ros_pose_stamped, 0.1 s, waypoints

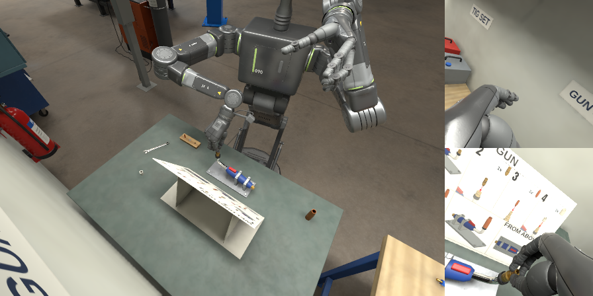R 419 -79 178, 0 2 -100, 94 -35 0, 0, tips 14 39 124, 24 54 125, 5 52 123, -10 42 56, -22 42 51. L 489 150 659, 76 -57 -31, -60 -80 -4, 96, tips 15 12 123, 21 -106 124, 4 -106 125, -13 -107 122, -28 -104 102. Base. Camera 916 159 878, -57 -25 -79, -42 91 1
right_pose: {position: {x: 0.4194, y: -0.0791, z: 0.1779}, orientation: {x: -0.821, y: -0.570, z: -0.006, w: 0.005}}
right_gripper: {position: 0.0000}
right_thumb: {thumb_x: 0.0144, thumb_y: 0.0390, thumb_z: 0.1240}
right_index: {index_x: 0.0237, index_y: 0.0540, index_z: 0.1248}
right_middle: {middle_x: 0.0055, middle_y: 0.0519, middle_z: 0.1227}
right_ring: {ring_x: -0.0097, ring_y: 0.0424, ring_z: 0.0559}
right_little: {little_x: -0.0218, little_y: 0.0420, little_z: 0.0512}
left_pose: {position: {x: 0.4892, y: 0.1500, z: 0.6588}, orientation: {x: 0.763, y: -0.270, z: 0.562, w: 0.171}}
left_gripper: {position: 0.0960}
left_thumb: {thumb_x: 0.0150, thumb_y: 0.0120, thumb_z: 0.1231}
left_index: {index_x: 0.0211, index_y: -0.1057, index_z: 0.1242}
left_middle: {middle_x: 0.0040, middle_y: -0.1062, middle_z: 0.1253}
left_ring: {ring_x: -0.0126, ring_y: -0.1069, ring_z: 0.1215}
left_little: {little_x: -0.0281, little_y: -0.1044, little_z: 0.1022}
base: {forward: 0.0000, left: 0.0000, turn_left: 0.000}

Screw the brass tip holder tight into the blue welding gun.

right_pose: {position: {x: 0.4197, y: -0.0776, z: 0.1769}, orientation: {x: -0.925, y: -0.381, z: -0.003, w: 0.004}}
right_thumb: {thumb_x: 0.0158, thumb_y: 0.0508, thumb_z: 0.1198}
right_index: {index_x: 0.0225, index_y: 0.0494, index_z: 0.1231}
right_middle: {middle_x: 0.0054, middle_y: 0.0509, middle_z: 0.1229}
right_ring: {ring_x: -0.0100, ring_y: 0.0410, ring_z: 0.0573}
right_little: {little_x: -0.0211, little_y: 0.0407, little_z: 0.0522}
left_pose: {position: {x: 0.4894, y: 0.1500, z: 0.6589}, orientation: {x: 0.763, y: -0.270, z: 0.562, w: 0.171}}
base: {forward: 0.0002, left: 0.0001, turn_left: 0.000}
